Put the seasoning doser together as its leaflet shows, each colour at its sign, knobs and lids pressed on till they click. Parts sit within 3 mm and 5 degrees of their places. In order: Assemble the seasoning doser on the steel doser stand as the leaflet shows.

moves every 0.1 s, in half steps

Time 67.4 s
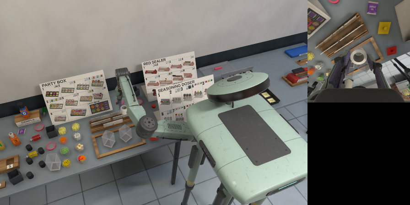C547 R457783518498599490598500480046e492741441

R589494565498490499500e499488539
R593494562498490499500e500488545
R592496560497490501500e502486546
R595494559498490499500e504486547
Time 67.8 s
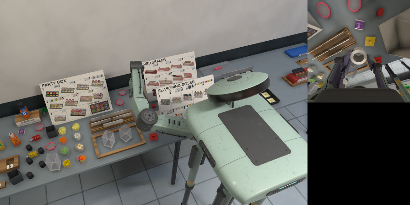C547 R476782531497599488599501487046e492738450

R596494554498490499500e506486548
R599494552497492498500e508486552
R599494549497492498500e510484553
R599494549498492499500e512484557
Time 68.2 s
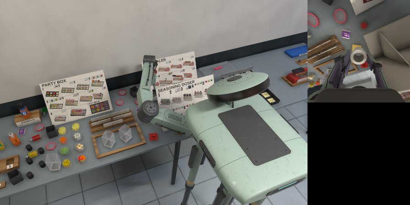C547 R497781543499599486600500494046e493735461

R600492548498494499500e514486558
R599492545498494499500e516486557
R604492545498494499500e521484560
R603492543500494500500e525484562
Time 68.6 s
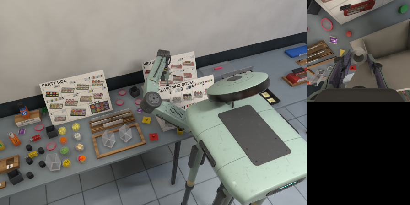C547 R518779553499599484600500498046e497731474

R602494540500494500500e526486561
R603492538498494499500e531486564
R605492539498494499500e536486567
R605492539e539488566
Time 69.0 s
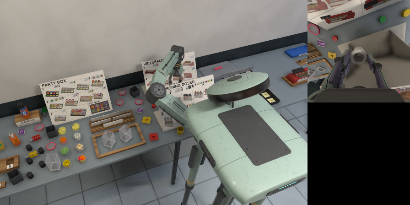C547 R540778562500599483600501503046e504728488

R602492540501496498500e535506569
R605492539501494498500e538518575
R605494539501492498500e546512573
R602494537500494500500e555498567
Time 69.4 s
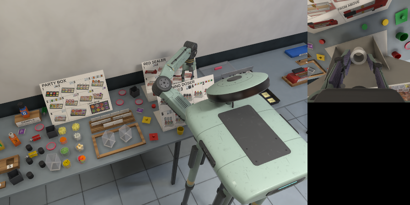C547 R562776570501599483600500507046e512730504

R603492538500494500500e562494564
R605492539501494498500e565494562
R605492539503492499500e570496558
R603492538503492499500e573496552
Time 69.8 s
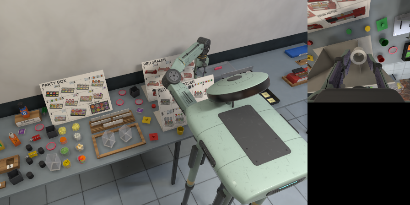C547 R584774579501599483599501512046e526728518

R602492537504492500500e577498547
R602492540506492499500e580498545
R604492541507490500500e585498541
R604492541507488500500e587502538
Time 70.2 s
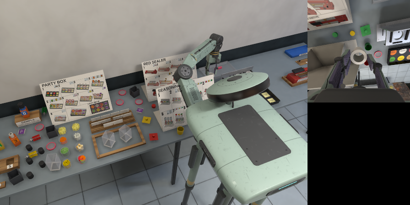C547 R606773588502599486598500519046e544728528

R607494540509488501500e593502532
R602496540511488502500e593502525
R602500540513486501500e597506522
R602512540513486501500e597514518
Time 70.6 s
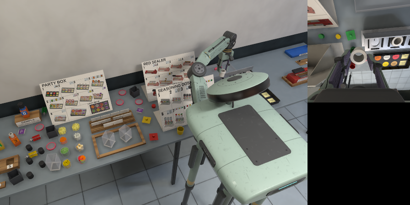C547 R628772597502600493596500528046e565729535

R596528538512486503500e595520514
R575546530512490503500
R555560522509492501500
R528556515
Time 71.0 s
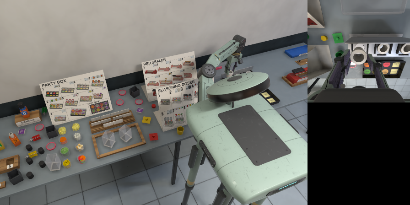C547 R643782602500600499594500535046e581735538

R509540508503498499500
R499518502
R498506499
hold
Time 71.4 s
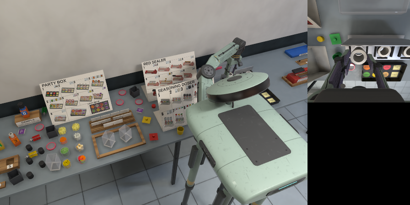C547 R643786603500600500594500535046e581737539

hold
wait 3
R500514500500500500490
R500528500499500502490
R498536499499500502490
